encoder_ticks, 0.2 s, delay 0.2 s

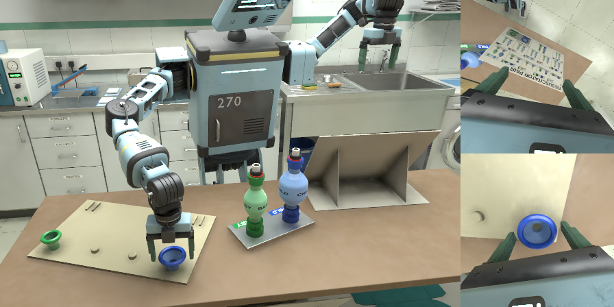R joints 91 40 -100 61 91 -72 35, 567 -365 52, -1 0 -100, 23 97 0, 91. L joints 8 129 22 105 133 -95 25, 340 391 460, 0 0 -100, 0 100 0, 110. Torso joints 504. Base. Camera 1298 -424 700, -86 27 -43, 30 95 -1
3084,2506,911,2748,3085,1225,2444,91,2140,3521,2301,3238,3558,972,2337,110,504,0,0,2048

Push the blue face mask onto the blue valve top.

3083,2506,912,2748,3084,1227,2444,51,2140,3521,2301,3238,3558,972,2337,110,504,0,0,2048
